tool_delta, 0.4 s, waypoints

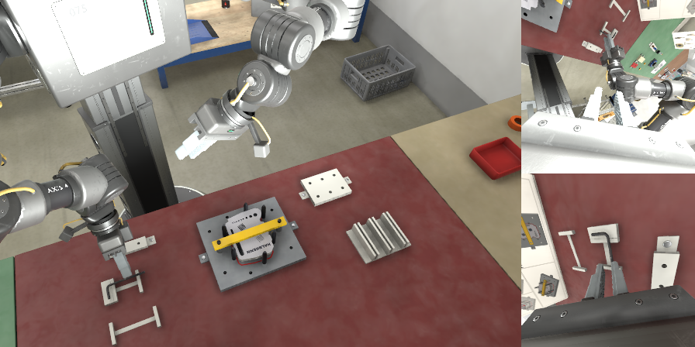R -304 867 381, 22 88 -43, -40 48 78, 13. L -130 567 493, -70 70 -12, -52 -61 -60, 24. Camera 911, 2 79 61, 100 -2 0

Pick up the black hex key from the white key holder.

R499505508501502505500 L500500500
